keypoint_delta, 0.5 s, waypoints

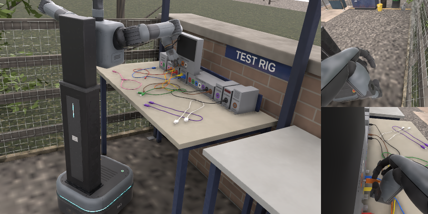R 177 611 2101, 42 87 25, 16 20 -97, 0, tips 16 36 107, 25 55 109, 6 45 63, -14 43 56. L -586 576 2171, -37 88 29, 36 -15 92, 18, tips 17 -22 108, 26 -71 109, 6 -44 74, -13 -41 66. Base. Camera 1568, 3 41 91, 100 -7 0

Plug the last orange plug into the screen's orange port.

R492499496501500499501500499t504505498i499493496m500500500r500500500 L501500500502499505498501497t500500500i500500500m500500500r500500499 B500500500
